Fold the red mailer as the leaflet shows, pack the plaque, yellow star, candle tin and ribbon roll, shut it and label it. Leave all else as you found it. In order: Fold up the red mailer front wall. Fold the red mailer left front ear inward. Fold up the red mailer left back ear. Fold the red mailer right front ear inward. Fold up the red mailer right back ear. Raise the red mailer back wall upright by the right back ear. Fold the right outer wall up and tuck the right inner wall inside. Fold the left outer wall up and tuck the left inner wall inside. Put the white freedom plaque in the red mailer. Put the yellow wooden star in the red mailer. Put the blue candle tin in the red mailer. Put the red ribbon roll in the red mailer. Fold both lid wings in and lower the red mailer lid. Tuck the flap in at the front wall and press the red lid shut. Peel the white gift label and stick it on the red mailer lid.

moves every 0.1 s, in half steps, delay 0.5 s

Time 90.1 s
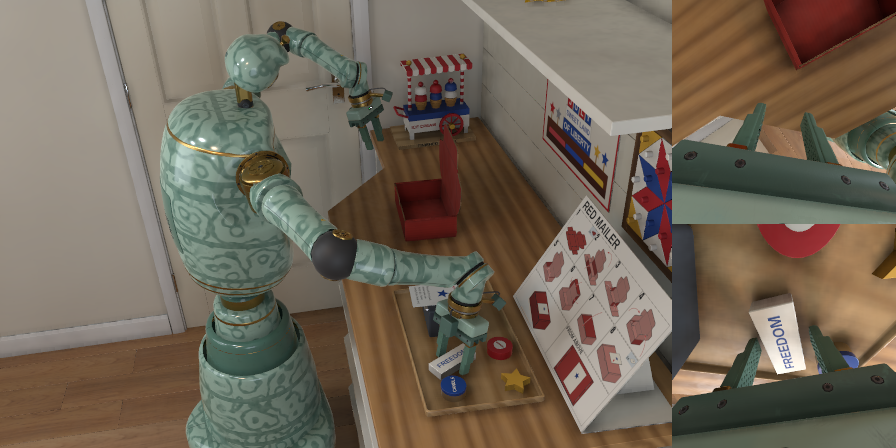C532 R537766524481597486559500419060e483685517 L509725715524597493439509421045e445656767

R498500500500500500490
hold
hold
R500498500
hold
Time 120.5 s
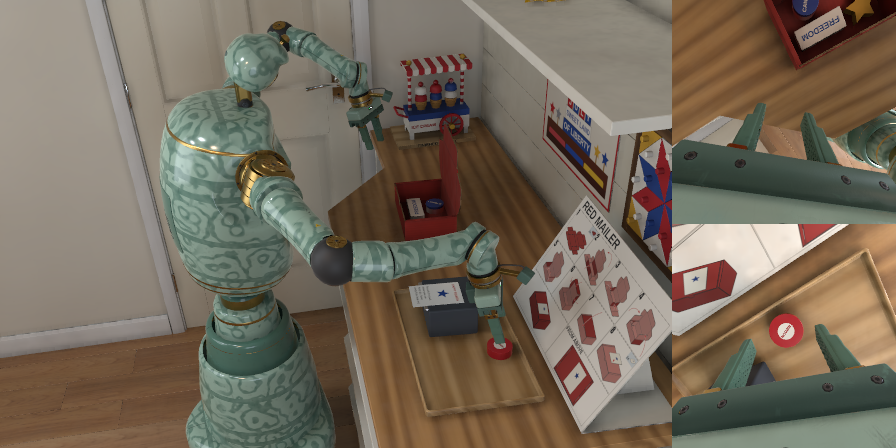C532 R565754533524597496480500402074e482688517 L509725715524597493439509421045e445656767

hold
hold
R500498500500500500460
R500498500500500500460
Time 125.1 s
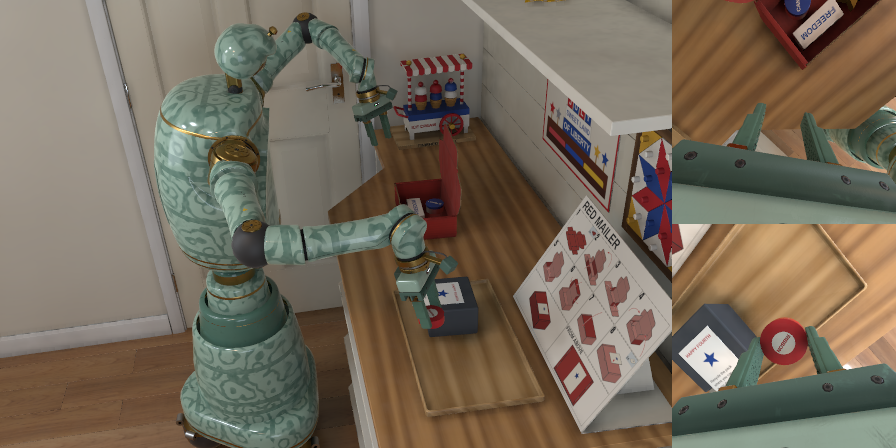C532 R528739530522597490459500409052e443686532 L514725720521597488423509437045e462656785

R493506628502484502500 L586482501502544506500
R493506628502484502500 L586484503504542506500
R493508626502486502500 L586484503506536506500
R493508626502486500500 L584484503506530504500
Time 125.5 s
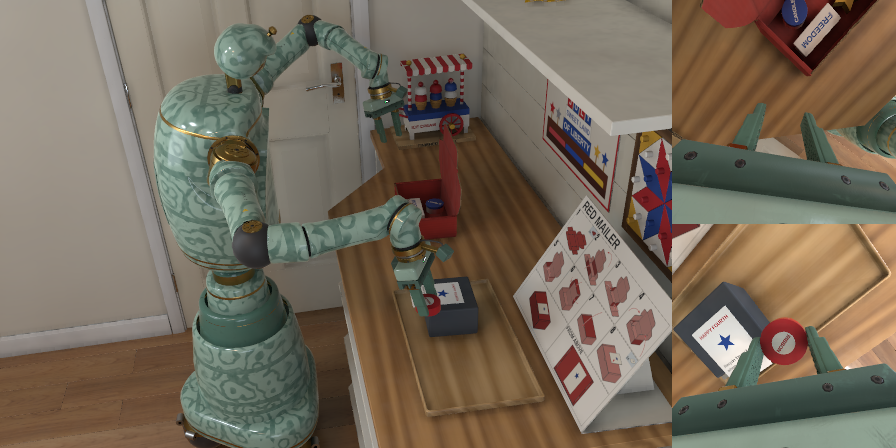C532 R527740544523597491464500407052e444686533 L523723720517597485413507451045e466658783

R493506626502486500500e563514533 L568486503504520504500
R493504626500486500500e572510541 L546490502504510502500
R493504626500484500500 L522494501
R493506626500484502500 L506498502
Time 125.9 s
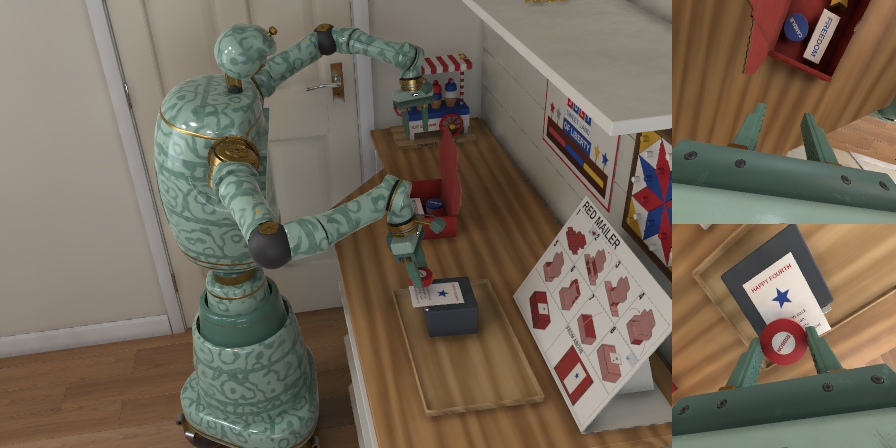C532 R526741571523597494474500403052e451689535 L542720721506598484402502481045e477662772

R497504626502486502500
R503504624502486500500
R521504619502488500500
R537502617500490500500
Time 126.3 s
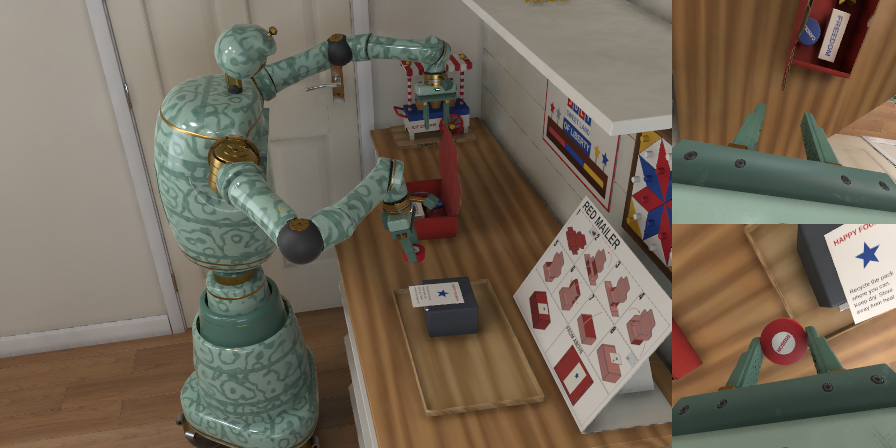C532 R525742598524597496485500401052e464692542 L555718721500599486400499494045e487666756

R553500612500490498500
R562498606502492498500
R568498603502492500500
R570502597502492498500
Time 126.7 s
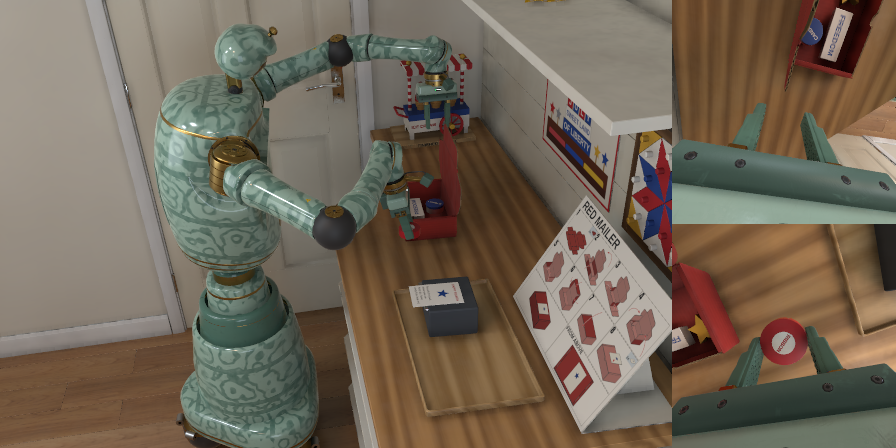C532 R526744624524597499495500400052e481695557 L555718721501599486400500494045e487666755

R564522586502494498500
R551548570502496498500
R530572539
R512584512
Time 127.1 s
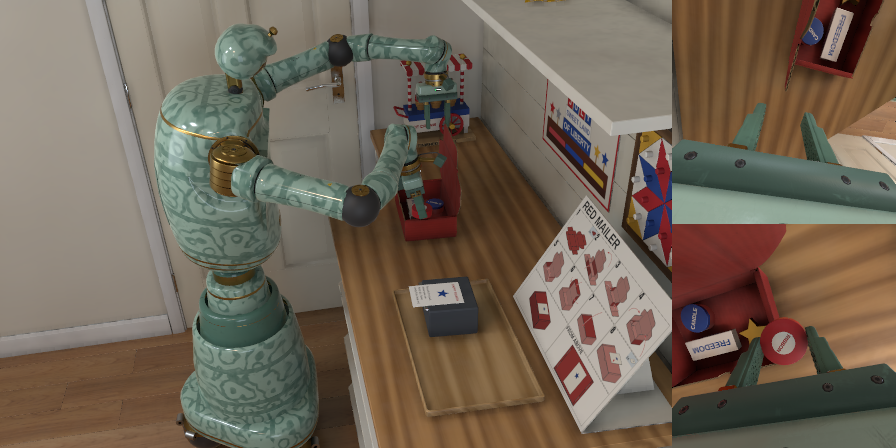C532 R538744648523597500502499400052e495696579 L555718721501599486400500494045e487666755

R504574498
R500552494
R500532496
R500522496500500500510
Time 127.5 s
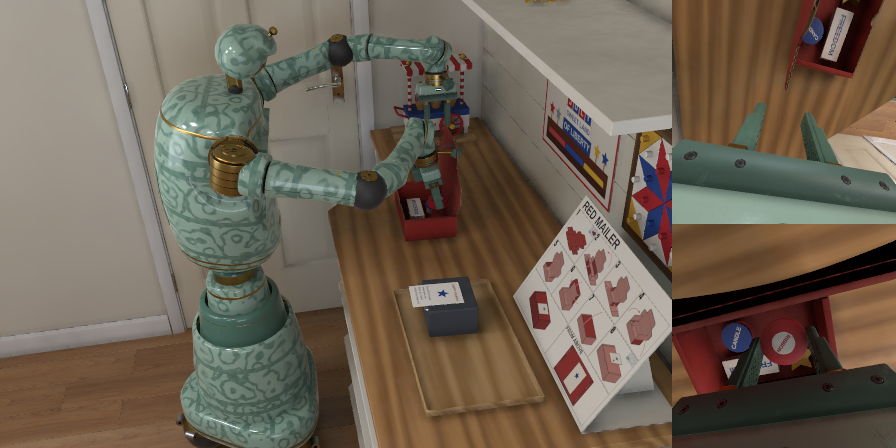C532 R549751666523597501506500400052e499699601 L555718721501599486400500494045e487666755

R500510498
hold
hold
hold
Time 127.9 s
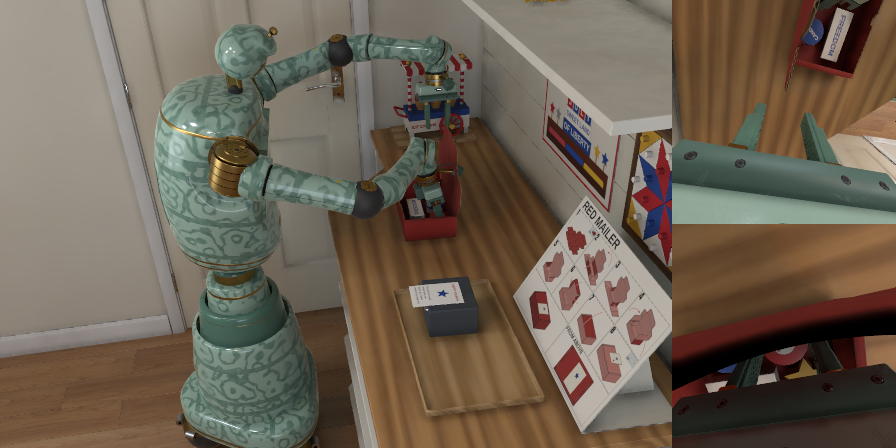C532 R550765666524597501506500400052e498707604 L555718721501599486400500494045e487666755

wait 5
R498456500
R498410500500496500500
R498388500500486500500 L498496500
R498384502500472500500
R498380502500454500500
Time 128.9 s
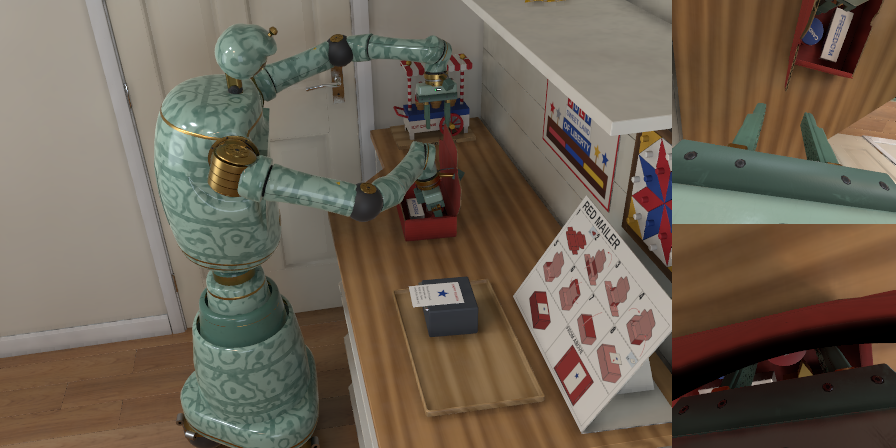C532 R550767666524597501506500400062e497709605 L555718721501599486400500494045e487666755

R496376502498442500500
R496374502498434500500
R496376502498432500483
R498378496498428502500
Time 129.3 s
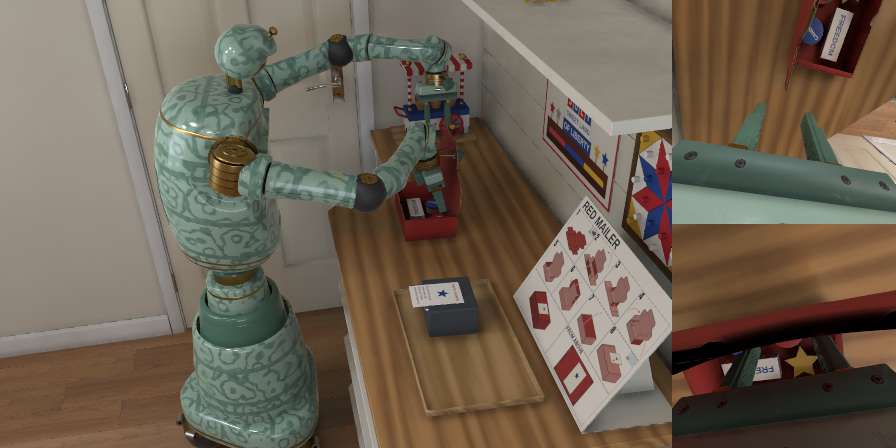C532 R550749666524597503513500401062e499701603 L555717721501599486400500494045e487666755

R501386482498426502500
R512412449496420500500
R523446415496420500500
R532490395494428500500e497506478
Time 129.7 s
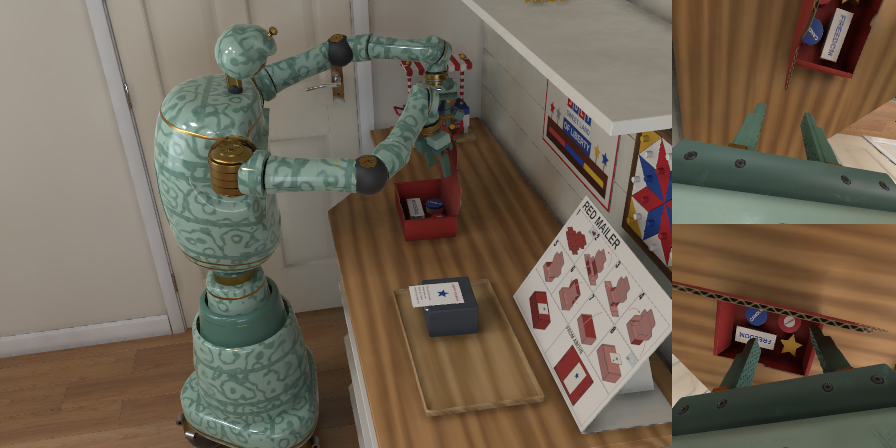C532 R550722667520597512554500416062e501689601 L555717721501599486400500494045e487666755

R534526393494438500500
R528564407494454498500
R523586425492470498500
R516582445494482498500
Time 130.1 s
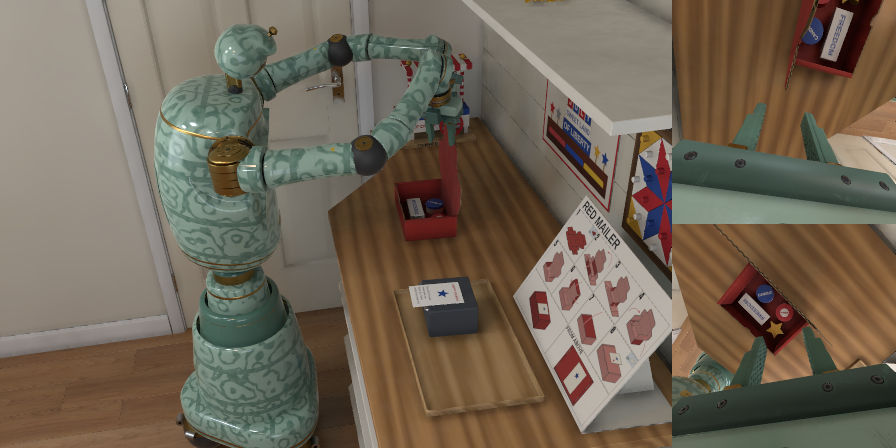C532 R552701659509598518591500458045e501677602 L555717721501599486400500494045e487666755

R511558466496488498500
R503530484
hold
hold
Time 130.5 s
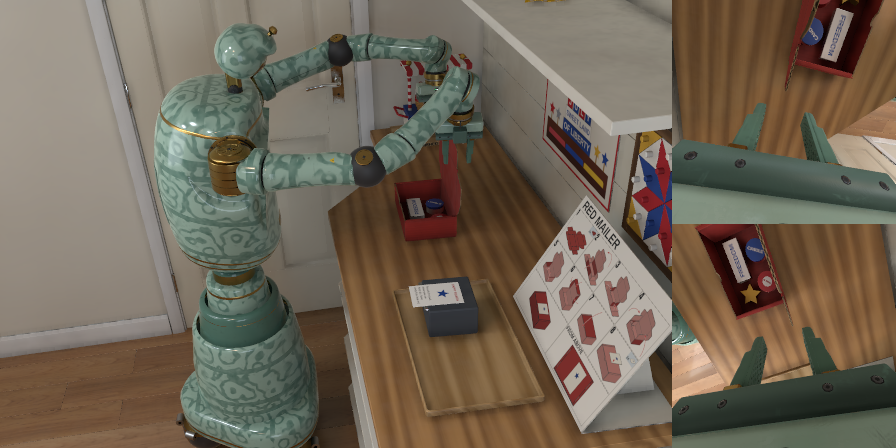C532 R558709639500599517600500498045e500681596 L555718721501599486400500494045e487665755

hold
hold
hold
hold
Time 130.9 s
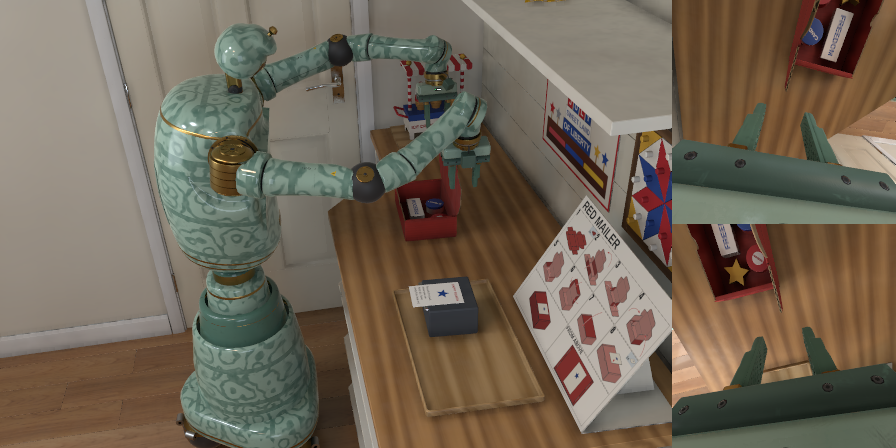C532 R560719632499599515600500506045e500689593 L555717721501599486400500494045e487665755

R500498502
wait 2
R498498500
hold
R496508512498500502490 L500508488500500500490
R495524534 L503524464
R496536546500502500484 L506536452500502502482
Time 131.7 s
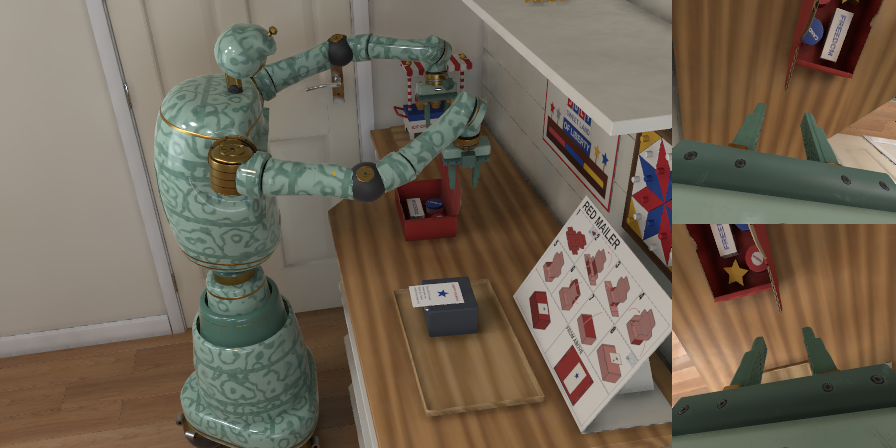C532 R560719632500599514600500506045e500689594 L555718721501599486400500494045e487665755

R498536540500502500500 L504538456
R497530528 L501530470e507512482
R497520516 L499520484e504506490
R498512508 L500510492e502502494
hold
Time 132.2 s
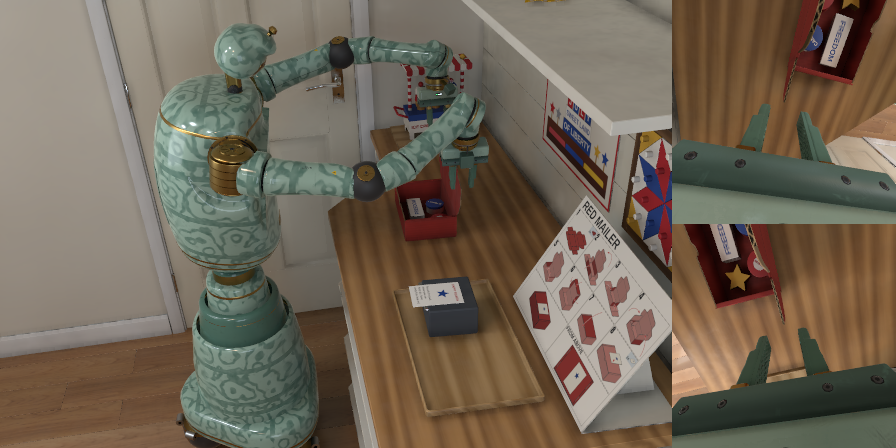C532 R560722637499599513600501506026e500690596 L556721716501599486400500494026e488667753

hold
hold
R498498498500500500475 L498498502500500500475
hold
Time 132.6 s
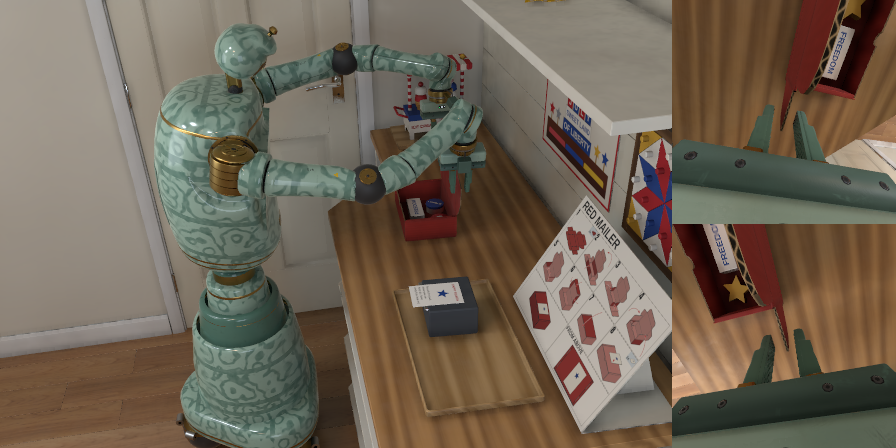C532 R560728642499599514600501505025e500694600 L556727711500599486400499495026e490670748

R498498500
hold
hold
hold
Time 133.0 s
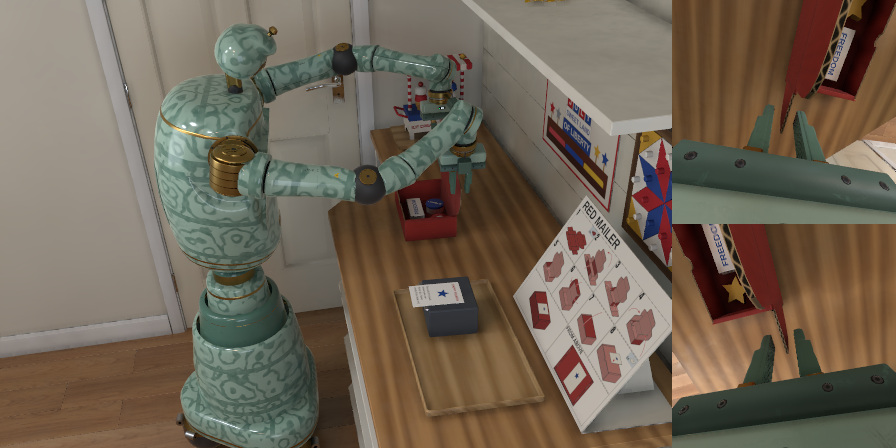C532 R560729643499599514600501505021e500695600 L557727710500599486400499495026e490670747

R486500503502528492500 L486500497500474492500
R472500503503554486500e484538439 L472502493497446484500
R462502504507564484500e479538435 L462504490495436482500
R464502505509564486500e480528445 L464504489493436482500
R466504509511564486500 L467506487491436484500
R468506511513564485500 L469508485487436484500
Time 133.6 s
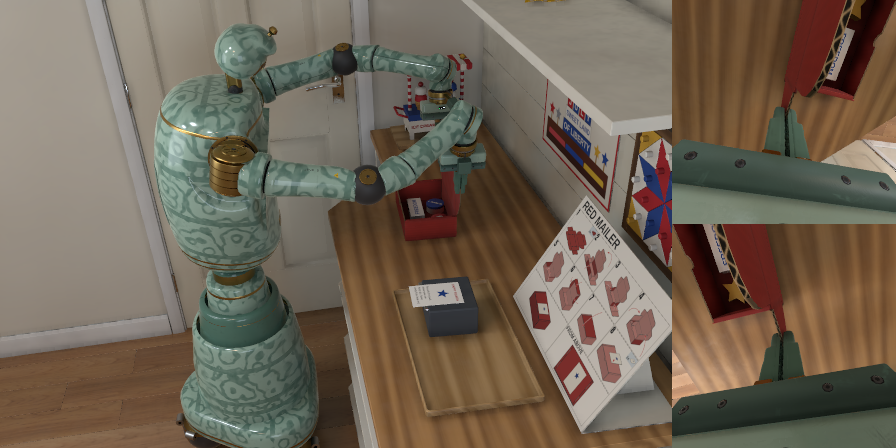C532 R560729642498599514600501505002e500695600 L556727711500599486400499495002e490670747

R469508513515564485500 L471510483485436483500
R471510515517564487500 L473510483485438483500
R475508515518564489500 L475510483485438485500e496476488
R477508515518564491500 L477510483484436489500e501486484
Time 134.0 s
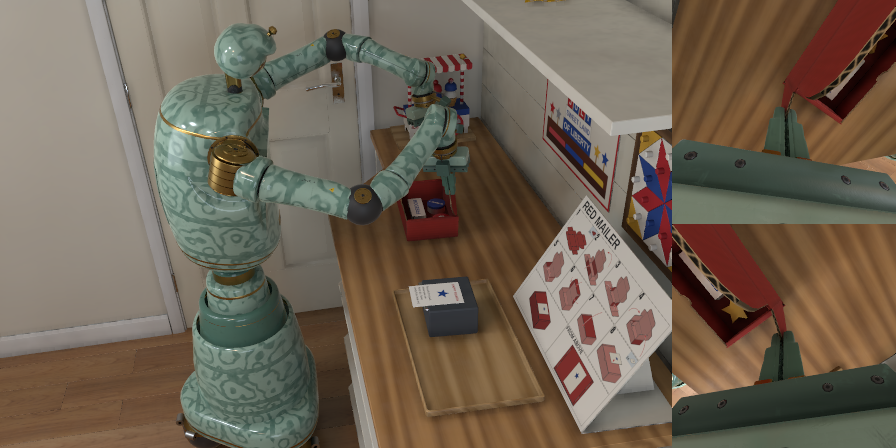C532 R553730643517598514592489463002e496701587 L550728709518598488412511454002e484662760

R483506517520562493500 L483508483482436491500e507500484
R487506517522562495500 L487508483482438491500e509502482
R485512517523556485500 L485516485479444481500e509498476
R478522511523548469500 L478528489483452467500e513516485
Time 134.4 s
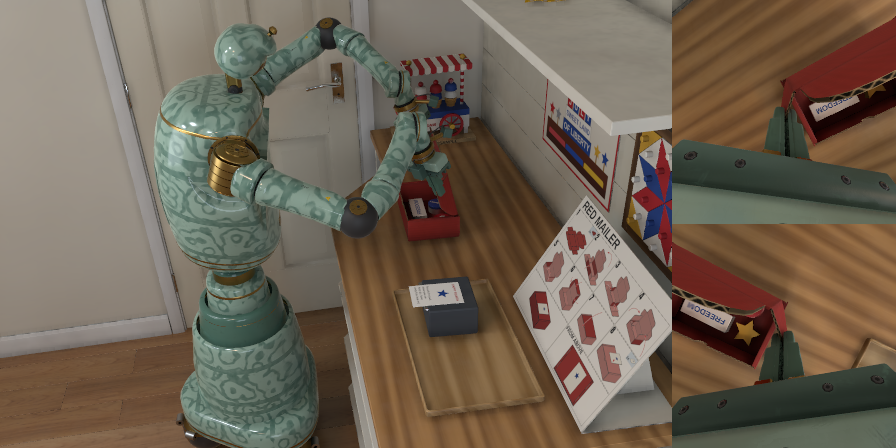C532 R547731646535593511563485424002e493705580 L544730706536593492445515418002e480654762

R472536503518532451500 L470542495488468452500e524558503
R472546497512516439500 L470552499496484442500e532600509
R476552493503504434500e447576474 L476558503501496436500e532638511
R480546491499498438500e451564478 L480552505506502440516e518656511
